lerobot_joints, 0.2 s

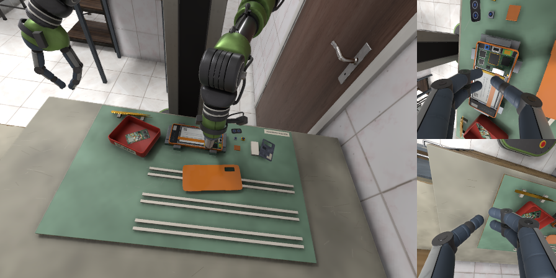R joints 8 -24 118 -32 -66 -105, 383 -301 980, 25 8 -97, -32 95 0, 8, tips 0 -13 145, 12 12 147, -12 12 147. L joints -18 3 84 -7 -70 -156, 441 96 908, -37 -3 -93, 93 7 -37, 12, tips 0 15 146, 12 -14 147, -12 -14 147. Torso joints 827. Base. Camera 797 59 1388, -57 7 -82, -6 99 13
{"right_j1.pos": 8.0, "right_j2.pos": -23.9, "right_j3.pos": 117.8, "right_j4.pos": -32.3, "right_j5.pos": -65.6, "right_j6.pos": -104.9, "right_grip.pos": 6, "right_thumb_x.pos": 0.0, "right_thumb_y.pos": -12.9, "right_thumb_z.pos": 145.4, "right_index_x.pos": 11.5, "right_index_y.pos": 12.0, "right_index_z.pos": 146.7, "right_middle_x.pos": -11.5, "right_middle_y.pos": 12.1, "right_middle_z.pos": 146.6, "left_j1.pos": -18.0, "left_j2.pos": 2.8, "left_j3.pos": 84.5, "left_j4.pos": -7.2, "left_j5.pos": -70.3, "left_j6.pos": -155.9, "left_grip.pos": 10, "left_thumb_x.pos": 0.0, "left_thumb_y.pos": 15.1, "left_thumb_z.pos": 145.9, "left_index_x.pos": 11.5, "left_index_y.pos": -14.4, "left_index_z.pos": 146.5, "left_middle_x.pos": -11.5, "left_middle_y.pos": -13.7, "left_middle_z.pos": 146.8, "t1.pos": 827.1, "forward.pos": 0.0, "left.pos": 0.0, "turn_left.pos": 0.0}

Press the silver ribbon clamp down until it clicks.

{"right_j1.pos": 8.0, "right_j2.pos": -23.9, "right_j3.pos": 117.8, "right_j4.pos": -32.2, "right_j5.pos": -65.6, "right_j6.pos": -104.9, "right_grip.pos": 6, "right_thumb_x.pos": 0.0, "right_thumb_y.pos": -13.2, "right_thumb_z.pos": 145.3, "right_index_x.pos": 11.5, "right_index_y.pos": 12.4, "right_index_z.pos": 147.0, "right_middle_x.pos": -11.5, "right_middle_y.pos": 12.4, "right_middle_z.pos": 146.5, "left_j1.pos": -17.9, "left_j2.pos": 2.9, "left_j3.pos": 84.3, "left_j4.pos": -7.1, "left_j5.pos": -70.4, "left_j6.pos": -156.1, "left_grip.pos": 10, "left_thumb_x.pos": 0.0, "left_thumb_y.pos": 15.5, "left_thumb_z.pos": 145.9, "left_index_x.pos": 11.5, "left_index_y.pos": -14.3, "left_index_z.pos": 146.6, "left_middle_x.pos": -11.5, "left_middle_y.pos": -13.7, "left_middle_z.pos": 147.0, "t1.pos": 827.1, "forward.pos": 0.0, "left.pos": -0.1, "turn_left.pos": 0.0}
